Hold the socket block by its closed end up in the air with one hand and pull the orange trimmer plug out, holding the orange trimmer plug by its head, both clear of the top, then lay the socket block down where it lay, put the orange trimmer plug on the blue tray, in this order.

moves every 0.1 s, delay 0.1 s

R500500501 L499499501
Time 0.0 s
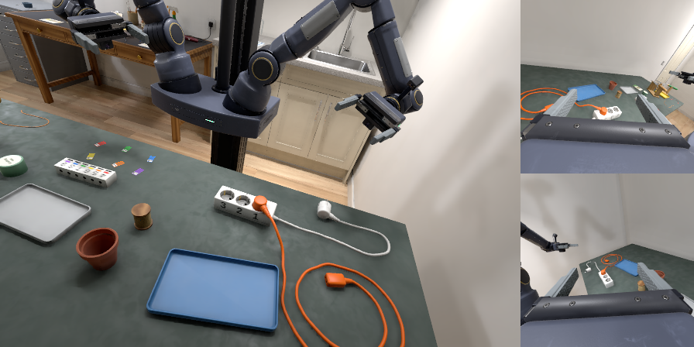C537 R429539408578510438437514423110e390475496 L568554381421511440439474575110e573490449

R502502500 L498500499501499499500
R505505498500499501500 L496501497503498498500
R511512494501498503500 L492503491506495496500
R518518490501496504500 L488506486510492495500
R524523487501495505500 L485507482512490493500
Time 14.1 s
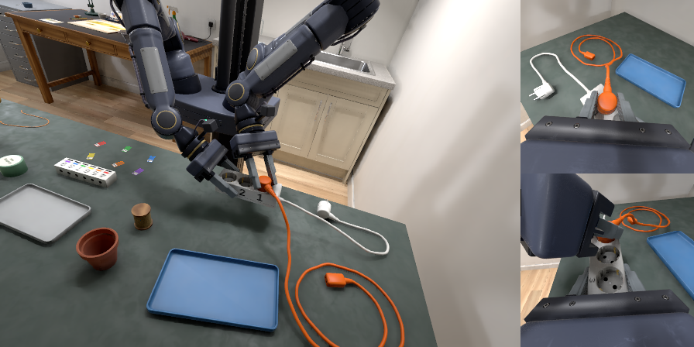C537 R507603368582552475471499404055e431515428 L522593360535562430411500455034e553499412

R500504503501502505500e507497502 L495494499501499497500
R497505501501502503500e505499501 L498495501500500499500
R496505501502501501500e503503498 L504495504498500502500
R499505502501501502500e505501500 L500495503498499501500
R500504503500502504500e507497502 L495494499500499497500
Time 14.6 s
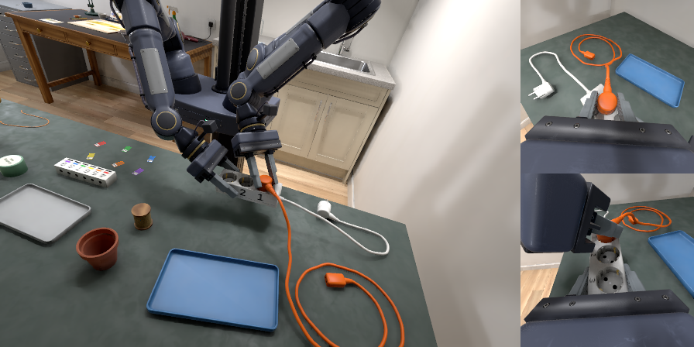C537 R507604368582552476472500404055e431515428 L522593360534563430411498455035e554498413

R497505501501502503500e504500500 L498495501500500499500
R496505501502500501500e501504498 L504495504499500502500
R499505502502500502500e504502500 L501495503499499501500
R500504503501502504500e508497502 L495495499500499497500
R497505501501502503500e505499501 L498495501499500499500
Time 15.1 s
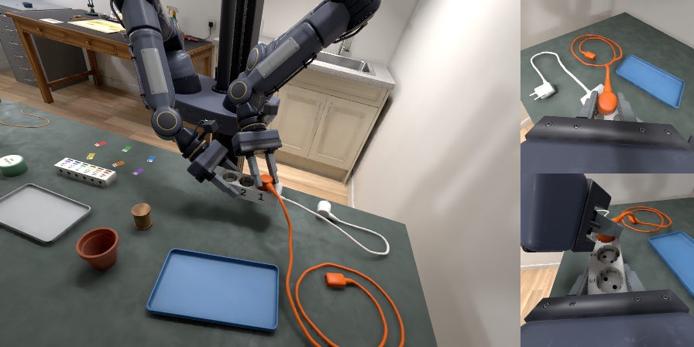C537 R507603368582552475471500404055e431515428 L522592360535562430411499455034e554498414

R496505501502501501500e502503499 L504495504498499502500
R499505502502501502500e504502500 L501495503499499501500
R500504503501502505500e507497502 L495495499501499497500
R497505502501502503500 L498495501500499499500
R495505501502500501500 L503495504498499502500
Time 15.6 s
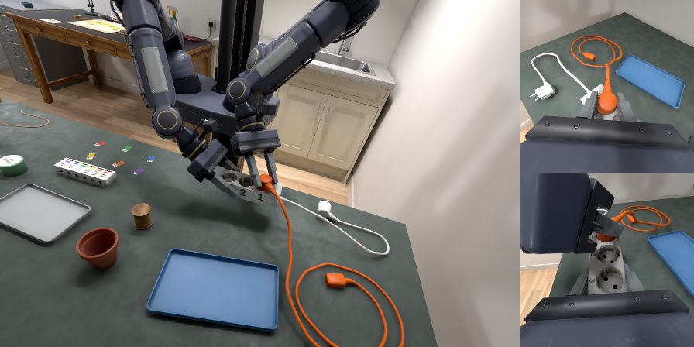C537 R507603368581552475471499404054e431515428 L522592360535562430411500455034e553498413

R499505502501500502500 L501495503498499501500
R501504503500502504500 L496495499500499497500
R497505502501502503500 L498495501500500499500
R495505501502501501500 L503495504498500503500
R498505502502501502500 L501495503499499501500
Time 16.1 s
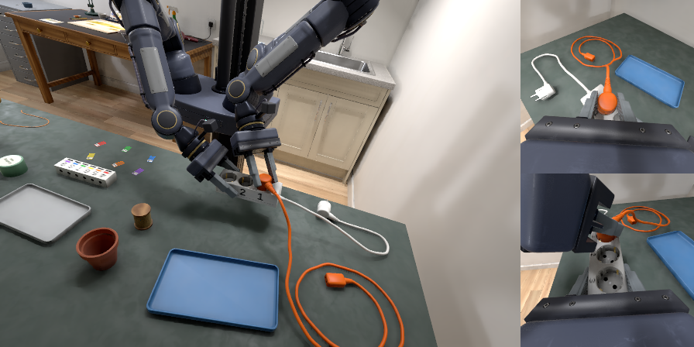C537 R507603368581552474471499404055e431515428 L522591360535562430411500455034e553498414

R500505503501502504500 L496495499501499497500
R496505501502502503500 L498495501500499498500
R495506501502500501500 L503495504498499502500
R498505502501500503500 L501495503499499500500
R500504503500502505500 L496495499501499496500
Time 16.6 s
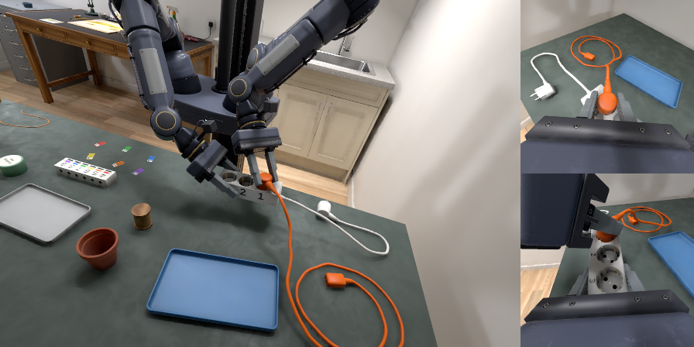C537 R507603368582551476472499404055e431516428 L522591360534563430411498455034e554497415

R497506502502502503500 L498495501499500499500
R495507501503501500500 L504495504497500504500
R498506503502501502500 L501494503499499501500
R499504503500502505500 L496494499501499496500
R496506502502502503500 L498494501500499499500
